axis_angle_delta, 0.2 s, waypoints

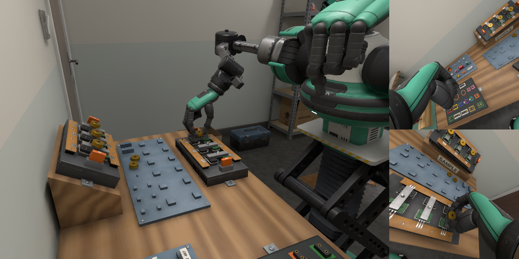R 428 -194 73, 1 0 -100, 99 -14 0, 18, tips 15 30 124, 24 64 125, 6 63 124, -10 43 56, -22 42 51. L 431 243 306, 0 0 -100, -100 1 0, 0, tips 21 -44 81, 17 -48 125, 6 -43 74, -10 -40 66, -22 -38 60. Base. Camera 736 500 387, -36 -85 -38, -92 39 0

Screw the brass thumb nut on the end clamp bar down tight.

right position: 0.1 0.1 0.0; rotation: -0.01 0.00 -1.00 54.9; gripper: 0.4; thumb: 0.2 0.9 -0.2; index: -0.1 -0.5 -0.2; middle: 0.0 -0.4 -0.2; ring: 0.0 0.0 0.0; little: 0.1 -0.1 0.1
left position: 0.0 -0.1 0.0; rotation: -0.49 -0.20 -0.85 0.6; thumb: 0.0 0.0 0.0; index: 0.0 0.0 0.0; middle: 0.0 0.0 0.0; ring: 0.0 0.0 0.0; little: 0.0 0.0 0.0
base: 0.0 0.1 0.0
